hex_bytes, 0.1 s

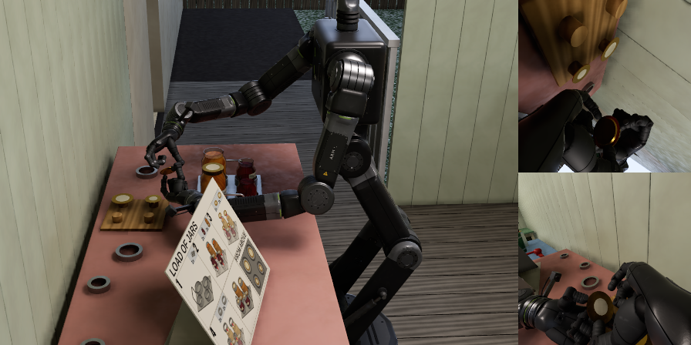R -265 882 1805, 30 65 -70, -80 -23 -55, 31, tips 16 15 107, 16 79 108, 6 43 74, -10 40 66, -22 39 60. L -261 883 1804, -31 -64 70, 52 -73 -44, 27, tips 16 -18 107, 16 -76 108, 6 -45 64, -10 -42 57, -22 -42 52. Base. Camera 1026, 0 44 90, 100 -1 0

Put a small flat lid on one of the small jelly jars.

805801824800800800AD6800800800800800800800800800800800800800800800800800800800800800E01800800800800800800800800800800800800800800800800800800
